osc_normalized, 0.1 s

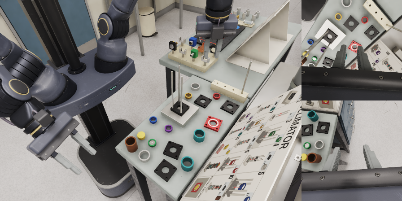R 510 -216 177, 60 22 -77, 35 -94 0, 48. L 523 280 244, -1 0 -100, 73 68 -1, 22. Base. Camera 834 -220 630, -56 41 -72, 67 74 -9

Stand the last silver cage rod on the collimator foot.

[0.000, 0.000, 0.000, 0.000, 0.000, 0.000, 0.13, 0.041, 0.057, -0.009, 0.006, -0.001, 0.314, 0.60, 0.000, 0.000, 0.000]
